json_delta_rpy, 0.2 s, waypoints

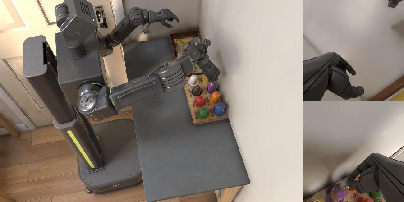R 614 -62 136, 20 8 -98, 46 -89 2, 0, tips 12 35 104, 15 43 106, 6 37 58, -9 34 51, -18 33 46. L 507 268 197, 62 -2 -79, -79 3 -62, 17, tips 12 -19 105, 13 -61 106, 5 -36 62, -8 -34 55, -18 -33 50. Base. Camera 216 -834 1311, 6 52 -85, 97 -22 -6

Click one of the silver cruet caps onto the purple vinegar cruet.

{"right": {"position": {"x": -0.7, "y": 0.0, "z": -12.3}, "rotation": {"roll": 0.0, "pitch": 0.3, "yaw": 0.0}, "thumb": {"thumb_x": 2.0, "thumb_y": 14.0, "thumb_z": -5.0}, "index": {"index_x": 2.0, "index_y": -14.0, "index_z": -6.0}, "middle": {"middle_x": 0.0, "middle_y": 0.5, "middle_z": -0.1}, "ring": {"ring_x": -0.2, "ring_y": 0.3, "ring_z": 0.0}, "little": {"little_x": 1.2, "little_y": -0.3, "little_z": 0.4}}, "left": {"position": {"x": 0.4, "y": 0.0, "z": -0.4}, "rotation": {"roll": 0.0, "pitch": 0.1, "yaw": 0.0}, "grip": 0.22, "thumb": {"thumb_x": 0.1, "thumb_y": -0.5, "thumb_z": 0.0}, "index": {"index_x": -0.3, "index_y": -0.9, "index_z": 0.5}, "middle": {"middle_x": 0.0, "middle_y": 0.0, "middle_z": -0.6}, "ring": {"ring_x": -0.1, "ring_y": -0.1, "ring_z": -0.6}, "little": {"little_x": 0.4, "little_y": -0.1, "little_z": -0.6}}}
